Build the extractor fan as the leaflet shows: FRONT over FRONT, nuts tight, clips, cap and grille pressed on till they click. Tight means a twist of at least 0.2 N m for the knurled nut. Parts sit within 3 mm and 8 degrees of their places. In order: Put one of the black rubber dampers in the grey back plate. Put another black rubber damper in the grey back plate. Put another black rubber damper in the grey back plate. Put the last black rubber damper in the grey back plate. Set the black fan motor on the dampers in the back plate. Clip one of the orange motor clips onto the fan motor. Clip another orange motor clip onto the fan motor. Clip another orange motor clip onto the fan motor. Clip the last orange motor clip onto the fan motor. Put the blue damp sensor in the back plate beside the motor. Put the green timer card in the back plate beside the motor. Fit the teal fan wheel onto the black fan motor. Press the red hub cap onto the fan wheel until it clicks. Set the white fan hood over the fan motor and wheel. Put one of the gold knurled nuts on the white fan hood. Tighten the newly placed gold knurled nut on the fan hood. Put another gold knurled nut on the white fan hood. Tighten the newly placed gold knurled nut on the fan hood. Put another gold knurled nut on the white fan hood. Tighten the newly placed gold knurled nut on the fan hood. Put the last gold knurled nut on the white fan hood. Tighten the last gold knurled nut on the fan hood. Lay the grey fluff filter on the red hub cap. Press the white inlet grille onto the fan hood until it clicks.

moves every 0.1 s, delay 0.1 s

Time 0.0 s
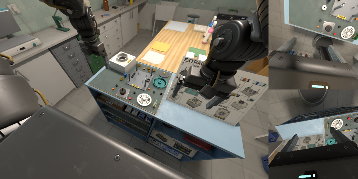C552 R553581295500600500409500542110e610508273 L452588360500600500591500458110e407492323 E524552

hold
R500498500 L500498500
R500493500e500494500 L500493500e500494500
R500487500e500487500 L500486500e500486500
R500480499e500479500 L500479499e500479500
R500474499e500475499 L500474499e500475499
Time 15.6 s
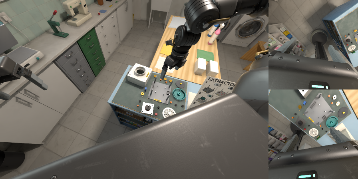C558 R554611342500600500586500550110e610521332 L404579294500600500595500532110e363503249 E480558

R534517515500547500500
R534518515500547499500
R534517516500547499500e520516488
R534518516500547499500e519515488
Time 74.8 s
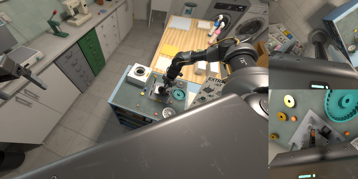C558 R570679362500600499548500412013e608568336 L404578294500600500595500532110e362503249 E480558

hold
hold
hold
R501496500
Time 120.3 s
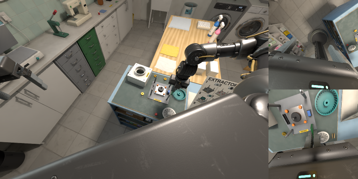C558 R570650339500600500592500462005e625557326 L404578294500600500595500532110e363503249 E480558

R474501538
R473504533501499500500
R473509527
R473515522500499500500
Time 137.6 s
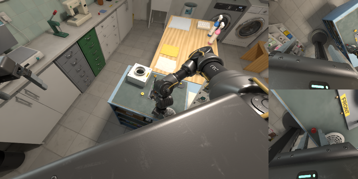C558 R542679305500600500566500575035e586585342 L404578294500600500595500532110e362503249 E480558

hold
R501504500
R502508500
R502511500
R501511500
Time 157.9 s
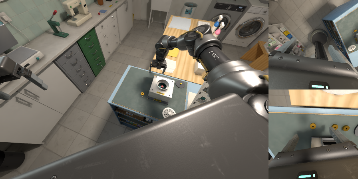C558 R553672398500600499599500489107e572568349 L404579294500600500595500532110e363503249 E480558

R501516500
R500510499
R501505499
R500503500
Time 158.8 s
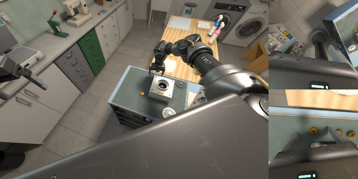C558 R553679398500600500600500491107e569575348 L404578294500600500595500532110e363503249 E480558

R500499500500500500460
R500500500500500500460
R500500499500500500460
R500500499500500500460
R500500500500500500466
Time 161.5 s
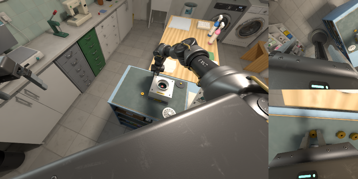C558 R553683398500600500600500491025e566579348 L404578294500600500595500532110e363503249 E480558

R500461498500499500500
R499454494500496500500
R498453488500492500500
R498458479499486500500
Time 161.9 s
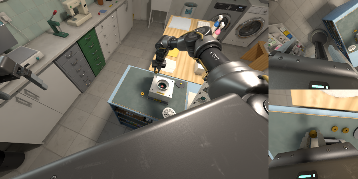C558 R553668397500600501600500494025e574567349 L404579294500600500595500532110e363503249 E480558

R497468471499481500500
R496477465499477500500
R495487463499476500500
R496494466499477500500
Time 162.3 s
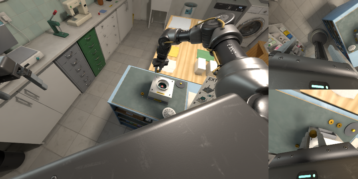C558 R552656386500600500598500519025e586555348 L404578294500600500595500532110e363503249 E480558

R496498473499481500500
R497500481499487500500
R498500489500493500500
R500500495500497500500e501496500
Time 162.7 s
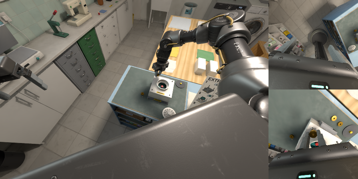C558 R550656377500600500592500540025e590552347 L404578294500600500595500532110e363503249 E480558

hold
hold
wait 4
R498503504
R496505507
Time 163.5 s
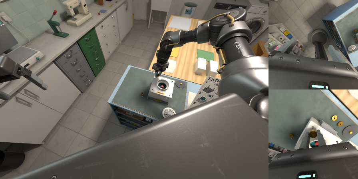C558 R550656376500600500591500542025e591551346 L404578294500600500595500532110e363503249 E480558

R496507508
R497507506
R499506503
R500505500
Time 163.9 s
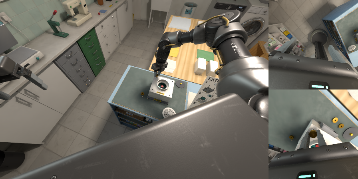C558 R549658379500600500591500542025e588553347 L404578294500600500595500532110e363503249 E480558

R501504499
R501504498
R501503499
R500503499
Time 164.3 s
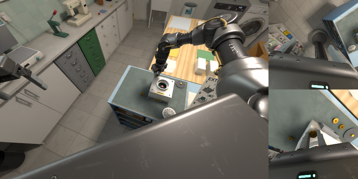C558 R549660379500600500591500542025e587554348 L404578294500600500595500532110e362503249 E480558

R500502500
R500502500
hold
hold
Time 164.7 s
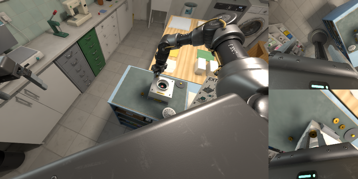C558 R549661379500600500591500542025e588555347 L404578294500600500595500532110e363503249 E480558

hold
R500501500
hold
R500502500500504500500
R500501500500511500500
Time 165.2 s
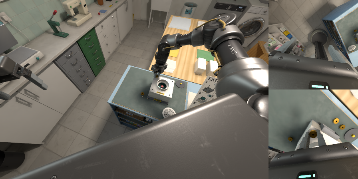C558 R549662379500600500591500542025e587556347 L404578294500600500595500532110e363503249 E480558

R500501500500529500500
R500501500500548500500
R500501500500560500500
R500501500500563500500e503510499
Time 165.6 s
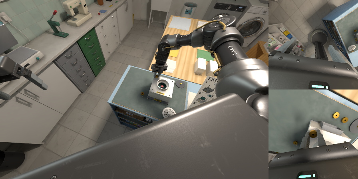C558 R549662379500600500600500510025e589558347 L404578294500600500595500532110e363503249 E480558

R500501500500564500500
R500501500500565500500
R500501500500565500500
R500501500500564500500
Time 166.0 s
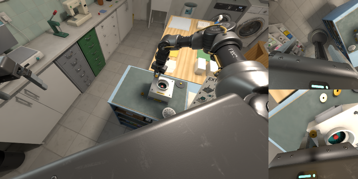C558 R549662379500600500574500433025e590562346 L404579294500600500595500532110e363503249 E480558

R500501500500564500500
R500501500500563500500e502509498
R500501500500564500500
R500501500500564500500
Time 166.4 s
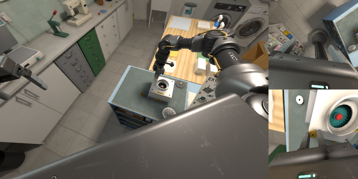C558 R549662379500600500501500400025e592566345 L404579294500600500595500532110e363503249 E480558

R500501500500565500500
R500501500500564500500
R500501500500564500500e501503499
R500501500500564500500
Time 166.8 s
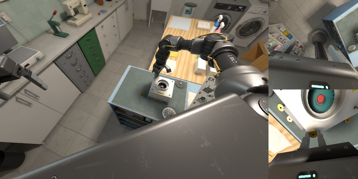C558 R549662379500600500426500432025e593570344 L404579294500600500595500532110e363503249 E480558

R500501500500564500500e500500500
R500501500500560500500
R500501500500541500500
hold
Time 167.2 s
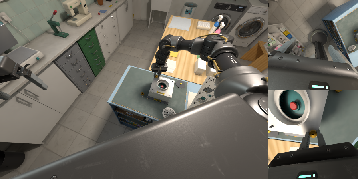C558 R549662379500600500400500507025e593571344 L404578294500600500595500532110e363503249 E480558

hold
hold
R500501500500496500514
R500501500500489500507
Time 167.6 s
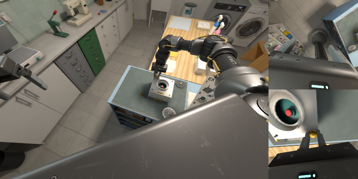C558 R549662379500600500403500524025e593572344 L404578294500600500595500532110e363503249 E480558

R500501500500469500500
R499501500500449500500
R499499500500437500500
R499499499500434500500e498488503
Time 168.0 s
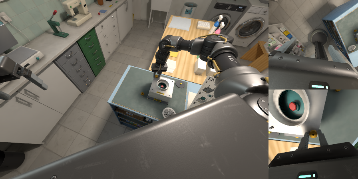C558 R549662379500600500401500490032e593571344 L404578294500600500595500532110e363503249 E480558

R500499499500434500500
R500500500500434500500
R500500500500434500500
R500500500500434500500e496488503
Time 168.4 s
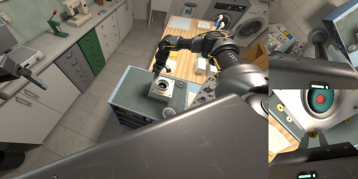C558 R549662379500600500443500418032e592567345 L404578294500600500595500532110e363503249 E480558

R500500500500435500500
R500500500500434500500
R500500500500434500500
R500499500500434500500e495488503
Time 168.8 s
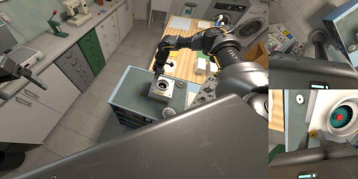C558 R549662379500600500524500403032e590563346 L404579294500600500595500532110e363503249 E480558

R501499500500434500500
R501500500500434500500
R500500500500434500500e492486503
R500500500500434500500
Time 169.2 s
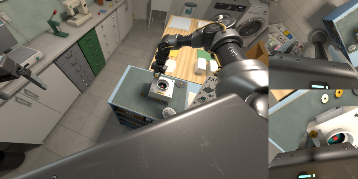C558 R549662379500600500589500455032e589558347 L404578294500600500595500532110e363503249 E480558

R500499500500434500500e497494501
R500500499500435500500
R500500500500435501500e501500500
R500499500500434501500e501499500
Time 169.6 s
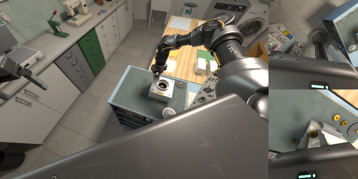C558 R549662379501600500592500538032e587555348 L404578294500600500595500532110e363503249 E480558

R501500500500434500500
R500500500500434500500e500501500
R499499500500434500500
R500500500500434500500e502503499
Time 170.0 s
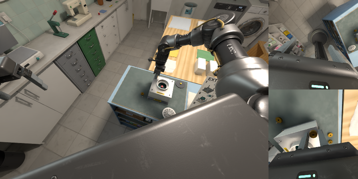C558 R549662379500600500532500595032e586555348 L404579294500600500595500532110e362503249 E480558

R500500500500434500500
R501501500500438500500
R500500500500457500500
hold
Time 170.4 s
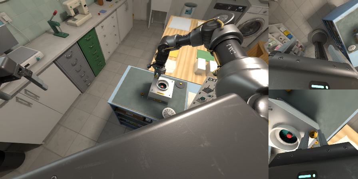C558 R549663379500600500449500586032e586555348 L404579294500600500595500532110e362504249 E480558

hold
hold
hold
R501500500500504500468
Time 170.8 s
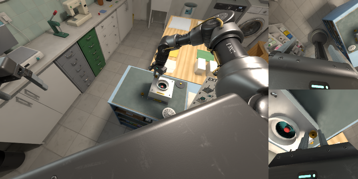C558 R549663379500600500436500577032e586554348 L404579294500600500595500532110e363504249 E480558

R500500500500511500500
R500500500500530500500
R500500500500549500500
R500500500500562500500
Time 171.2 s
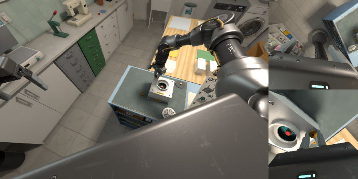C558 R549663379500600500456500590025e586555348 L404579294500600500595500532110e362504249 E480558

R500500500500565500500
R500500500500566500500
R500500500500566500500
R500500500500566500500
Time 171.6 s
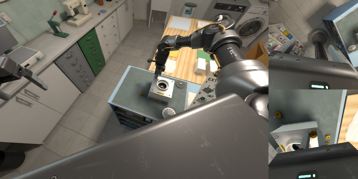C558 R549663379500600500537500593025e589560347 L404579294500600500595500532110e362504249 E480558

R500500500500566500500
R500500500500566500500e504509498
R500500500500565500500
R500500500500565500500
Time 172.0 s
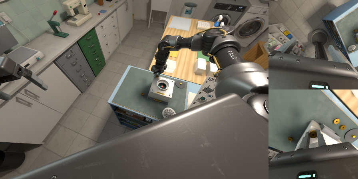C558 R549662379500600500595500532025e591564346 L404579294500600500595500532110e362503249 E480558

R500500500500565500500
R500500500500566500500
R500500500500566500500
R500500500500566499500
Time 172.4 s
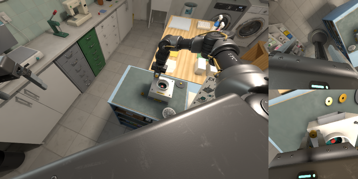C558 R549662379500600500587500450025e592567345 L404578294500600500595500532110e363503249 E480558

R500500500500565499500e499506499
R500500500500566500500e500500500
R500500500500566500500
R500500500500566500500e499499501
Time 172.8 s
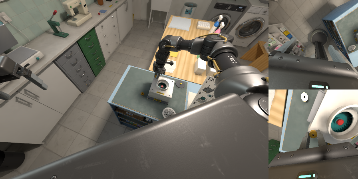C558 R549662379500600500519500402025e593570344 L404578294500600500595500532110e363503249 E480558

R500500500500565500500
R500500500500566500500e499498501
R500500500500565500500e500499500
R500500500500566500500
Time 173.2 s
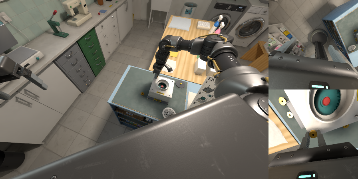C558 R549662379500600500439500421025e593571344 L404578294500600500595500532110e363503249 E480558

R500500500500565500500e499499501
R500500500500566500500
R500500500500562500500
R500500500500542500500
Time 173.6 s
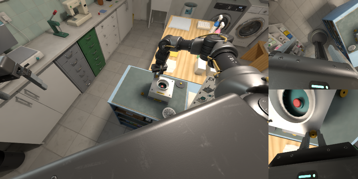C558 R549662379500600500400500494025e593570344 L404578294500600500595500532110e363503249 E480558

R500500500500520500500
hold
hold
R500500500500496500514
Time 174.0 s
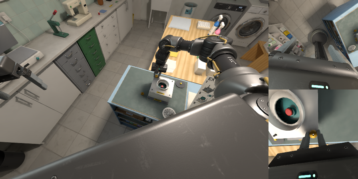C558 R549662379500600500402500521025e593572343 L404578294500600500595500532110e363503249 E480558

R500500500500489500507
R500500500500470500500e499491502
R500500500500451500500
R500499500500438500500
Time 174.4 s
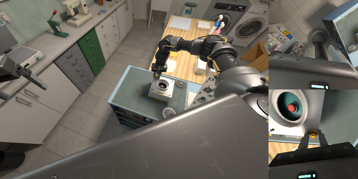C558 R549662379500600500400500497032e593571344 L404578294500600500595500532110e363503249 E480558

R500500499500435500500
R500500500500434500500
R500500500500434500500e497488503
R500499500500435500500
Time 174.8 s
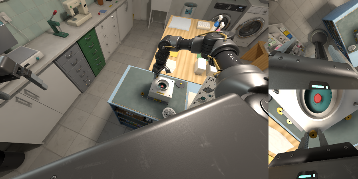C558 R549662379500600500436500423032e592568345 L404578294500600500595500532110e363503249 E480558

R500499500500434500500
R500500499500434500500
R499500500500434500500e496488502
R500500499500435500500
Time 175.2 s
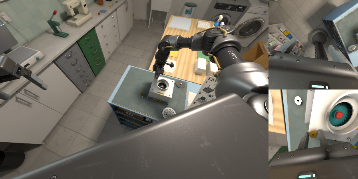C558 R549662379500600500516500401032e591564346 L404578294500600500595500532110e363503249 E480558

R500499500500434500500
R500500500500435500500
R500500501500434500500e492485503
R500500500500434500500
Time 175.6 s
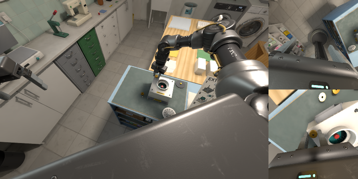C558 R549662379500600500585500447032e589560347 L404579294500600500595500532110e363503249 E480558

R500499500500435500500e495491502
R500499499500435500500
R500500500500435500500e500500499
R500500500500434501500
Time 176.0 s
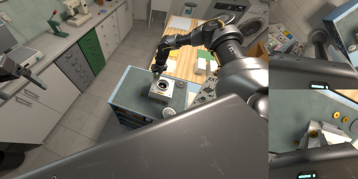C558 R549662379501600500596500528032e587555348 L404578294500600500595500532110e363503249 E480558

R501500500500434501500e502501500
R500500500500435500500e500499499
R500500500500435500500e501502499
R500500500500434500500e500501500
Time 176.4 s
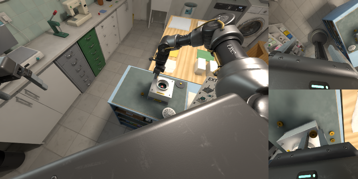C558 R549663379500600500542500591032e587556348 L404579294500600500595500532110e362504249 E480558

R500500500500434500500e500500500
R500500500500435500500
R500499500500438500500
R501499500500458500500
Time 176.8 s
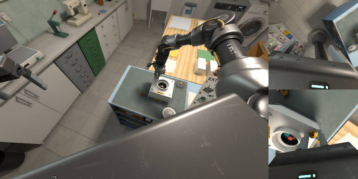C558 R549662379500600500459500591032e586555348 L404578294500600500595500532110e363503249 E480558

hold
R500500500500496500500
hold
hold
